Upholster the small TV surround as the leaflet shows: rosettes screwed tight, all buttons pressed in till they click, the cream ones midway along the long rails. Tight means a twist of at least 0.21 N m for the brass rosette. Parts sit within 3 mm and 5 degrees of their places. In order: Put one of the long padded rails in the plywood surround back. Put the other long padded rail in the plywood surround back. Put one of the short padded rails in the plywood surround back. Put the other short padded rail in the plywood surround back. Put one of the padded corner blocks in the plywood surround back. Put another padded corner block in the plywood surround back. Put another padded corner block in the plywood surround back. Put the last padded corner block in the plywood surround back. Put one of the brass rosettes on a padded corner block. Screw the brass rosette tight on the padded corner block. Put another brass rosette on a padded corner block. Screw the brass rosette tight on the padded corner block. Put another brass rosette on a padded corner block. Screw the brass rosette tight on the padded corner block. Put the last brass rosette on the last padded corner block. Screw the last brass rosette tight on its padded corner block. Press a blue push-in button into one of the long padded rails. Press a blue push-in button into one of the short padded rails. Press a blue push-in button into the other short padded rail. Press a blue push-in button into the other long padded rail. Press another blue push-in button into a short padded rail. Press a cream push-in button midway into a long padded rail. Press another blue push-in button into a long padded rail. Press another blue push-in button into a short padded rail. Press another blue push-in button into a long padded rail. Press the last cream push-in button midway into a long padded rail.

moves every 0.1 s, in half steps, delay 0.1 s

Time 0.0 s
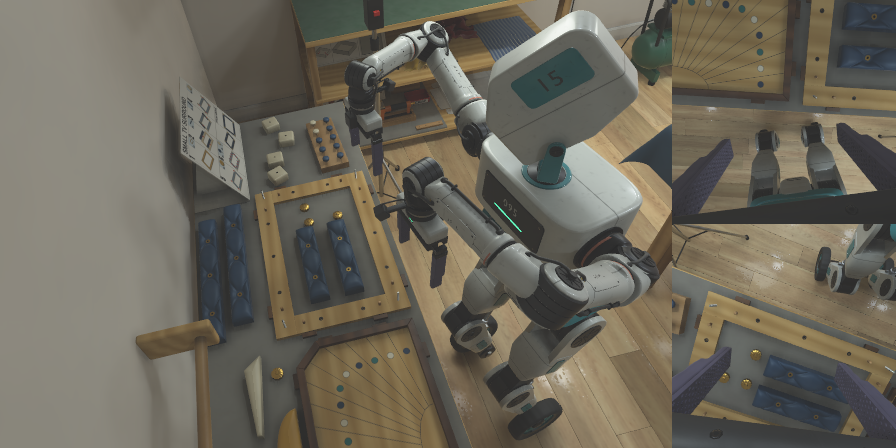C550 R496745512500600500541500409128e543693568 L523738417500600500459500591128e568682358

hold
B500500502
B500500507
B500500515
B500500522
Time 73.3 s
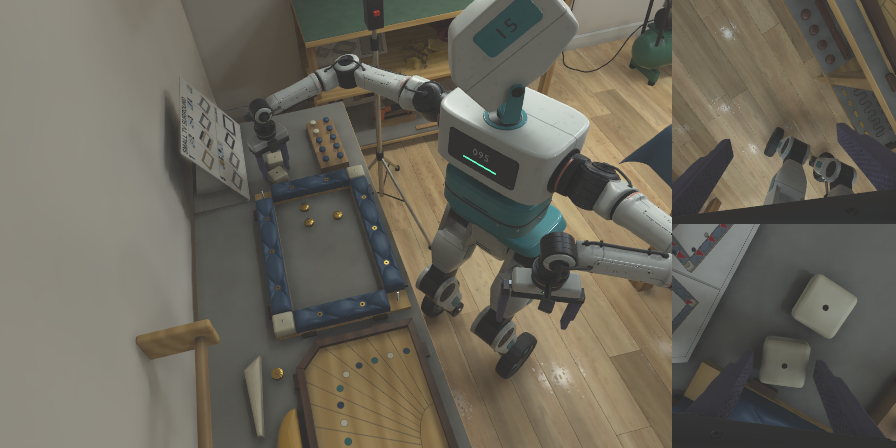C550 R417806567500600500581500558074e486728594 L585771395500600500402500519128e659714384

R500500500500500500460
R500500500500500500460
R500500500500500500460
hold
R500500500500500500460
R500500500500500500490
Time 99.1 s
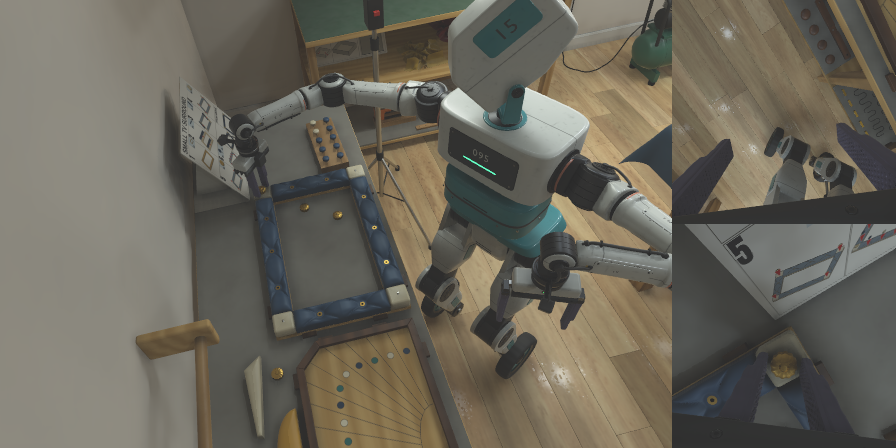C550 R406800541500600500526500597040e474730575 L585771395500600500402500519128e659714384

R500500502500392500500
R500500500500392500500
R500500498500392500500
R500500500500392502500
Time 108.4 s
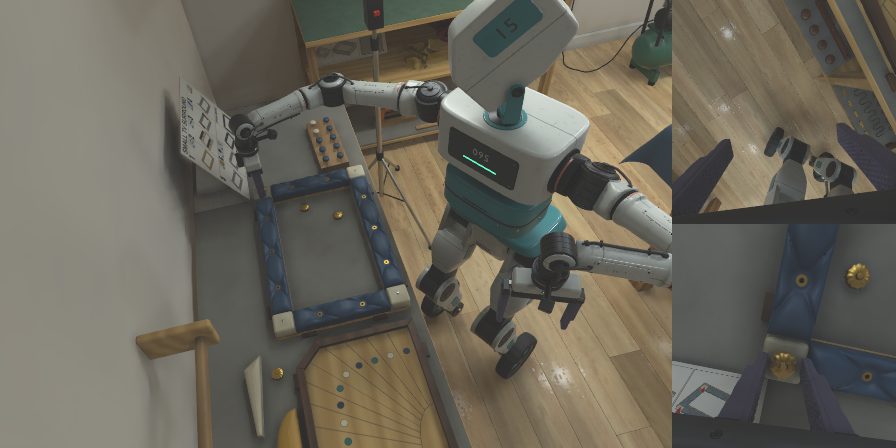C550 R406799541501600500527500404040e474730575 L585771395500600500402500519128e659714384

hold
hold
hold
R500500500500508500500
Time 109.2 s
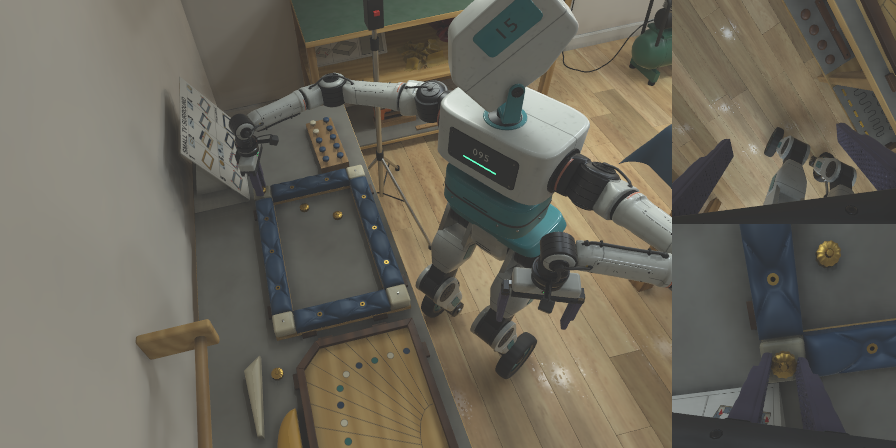C550 R406799542500600500474500404030e474730575 L585771395500600500402500519128e659714384

R500500500500608500500e500494502
R500500500500608500500
R500500500500608500500
R500500500500608500500
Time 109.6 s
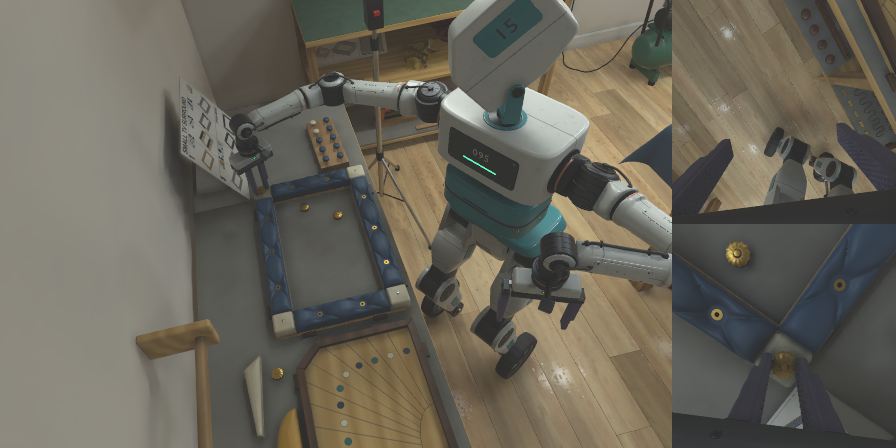C550 R406799542500600500411500454030e474730575 L585771395500600500402500519128e659714384

R500500500500608500500
R500500500500608500500
R500500500500608500500
R500500500498610500500
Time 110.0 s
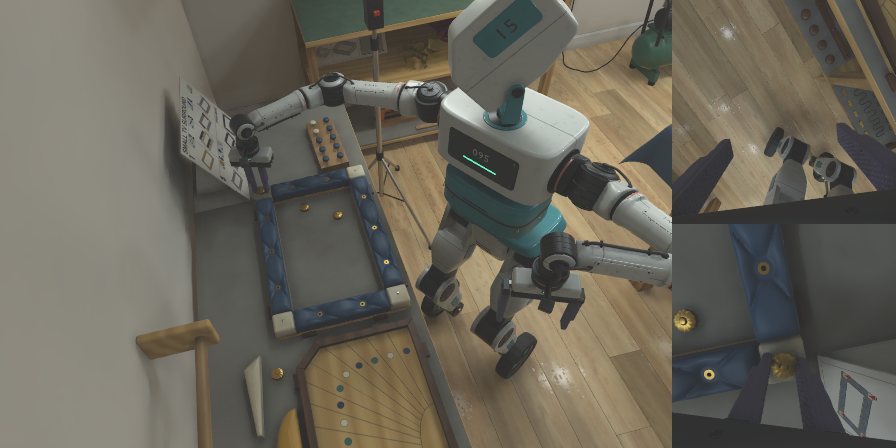C550 R406800542500600500406500534030e474730575 L585771395500600500402500519128e659714384

R500500500498610500500
R500500500500608500500
R500500500500608498500
R500500500500608498500
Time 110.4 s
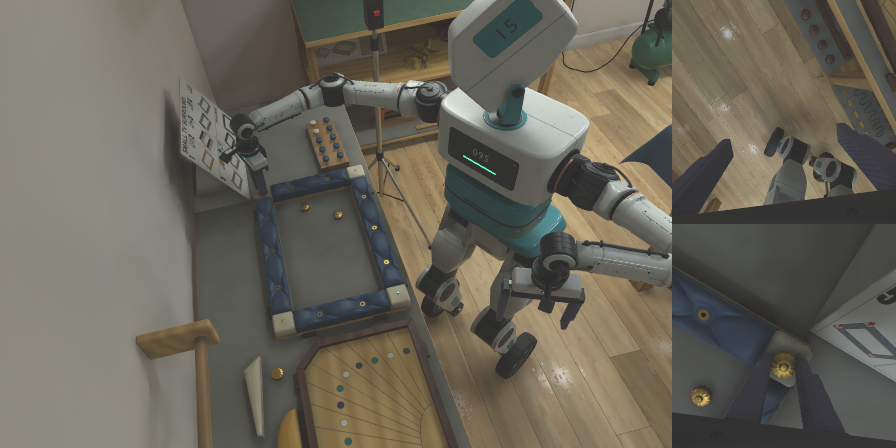C550 R406800542500600500462500592030e474731575 L585771395500600500402500519128e659714384

R500500500500608500500e500494500
R500500500500608500500
R500500500500608500500
R500500500500608500500
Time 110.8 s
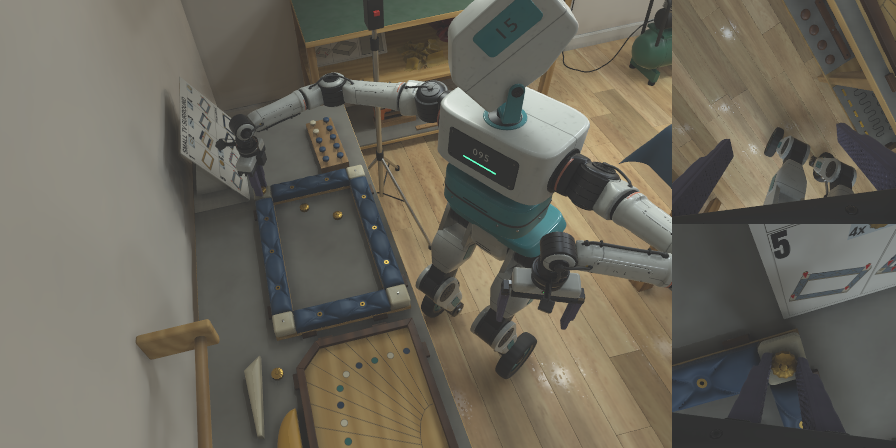C550 R406800542500600501532499595030e474730575 L585771395500600500402500519128e659714384

R500500500500608500500
R500500500500608500500
R500500500500608500500
R500500500500608500500
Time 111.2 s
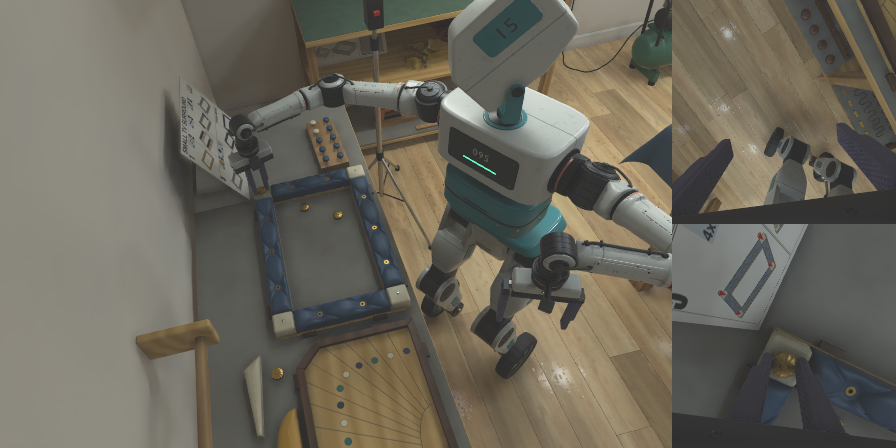C550 R406800542500600501595500531030e474731575 L585771395500600500402500519128e659714384

R500500500500608500500
R500500500500608500500
R500500500500608500500
R500500500500602500510
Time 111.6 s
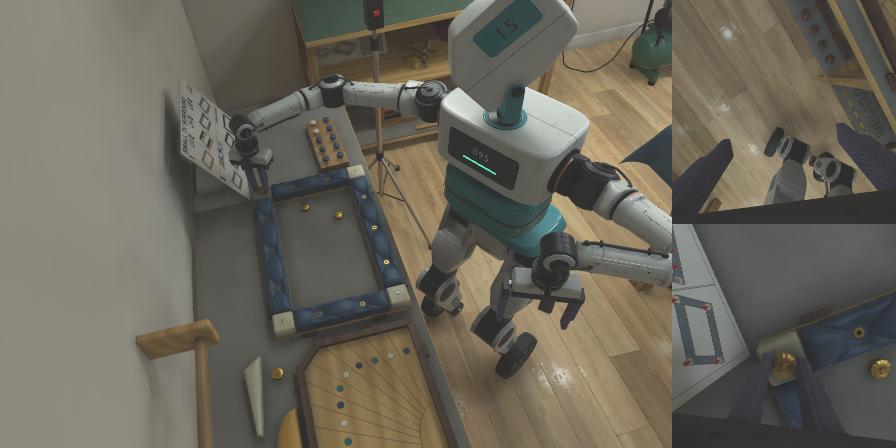C550 R406800542500600500587500451030e474731575 L585771395500600500402500519128e659714384

R500500500500564500500e498494500
hold
hold
hold
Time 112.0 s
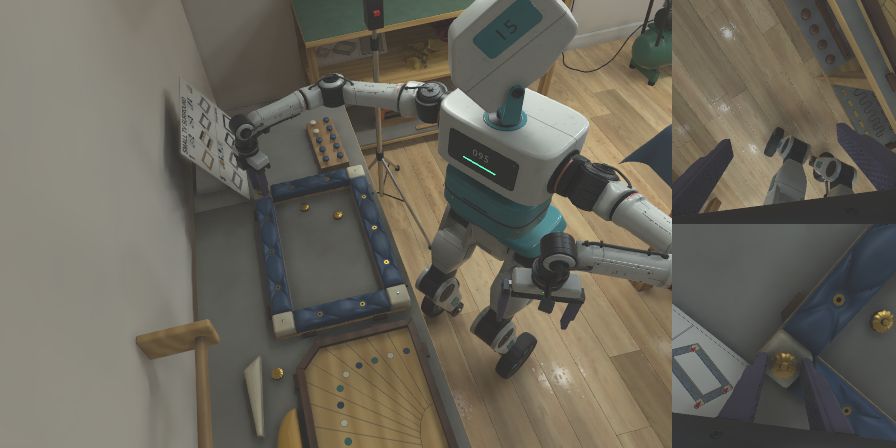C550 R406800541500600500570500429040e473730575 L585771395500600500402500519128e659714384

hold
R500500500500454500500
R500500500500408500500
R500500500500394500500
R500500500500392500500
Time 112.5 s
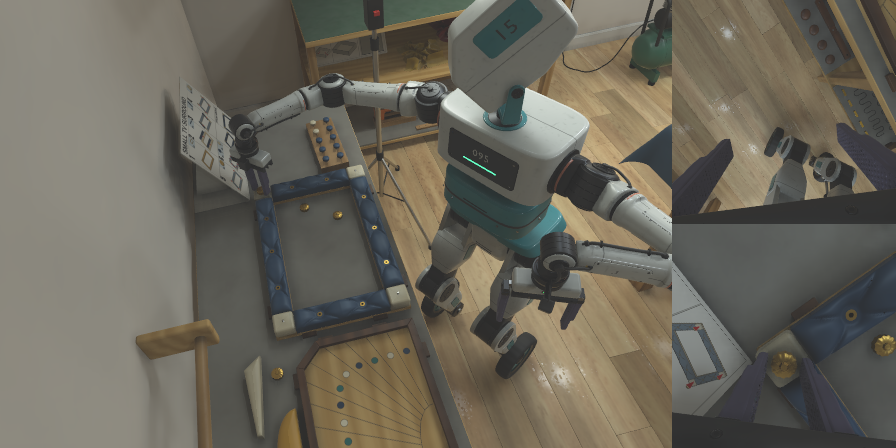C550 R406800542500600500590500457040e473730575 L585771395500600500402500519128e659714384

R500500500500392500500
R500500500500392500500
R500500500500392500500
R500500500500392502500
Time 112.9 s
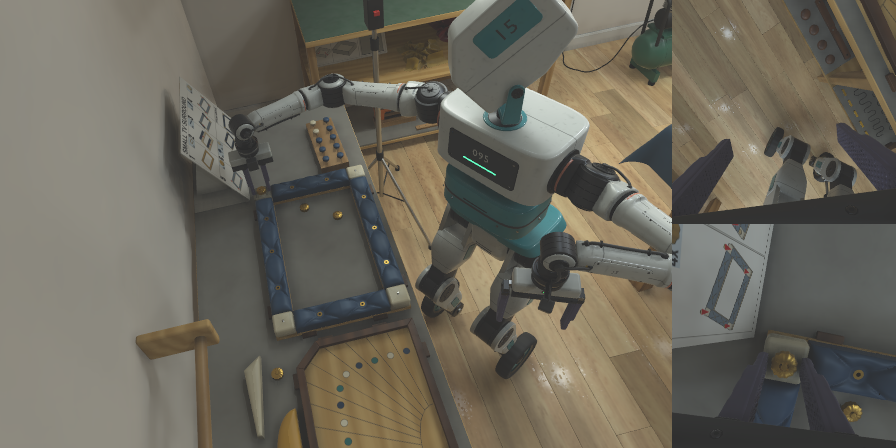C550 R406800542500600501593499537040e473731575 L585771395500600500402500519128e659714384

R500500500500392502500
R500500500500392500500
R500500498500392500500
R500500500500392500500
